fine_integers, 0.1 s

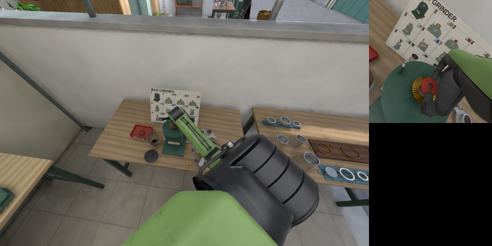R 525 -311 222, -3 9 -100, 79 -61 -8, 17, tips 17 24 107, 18 68 108, 6 45 63, -10 43 56. Base. Head -40 53. Camera 106 -48 893, 46 -39 -80, -64 -77 0
52548,-31101,22212,-27370,-13336,-149,1728,1744,2433,10660,1767,6825,10774,615,4495,6258,-991,4253,5572,0,0,0,-6992,9294

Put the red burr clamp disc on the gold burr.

52553,-31110,21599,-27324,-13431,-146,190,1735,2728,10498,1810,6382,10593,617,4502,6258,-989,4256,5565,-1,0,2,-6962,9295
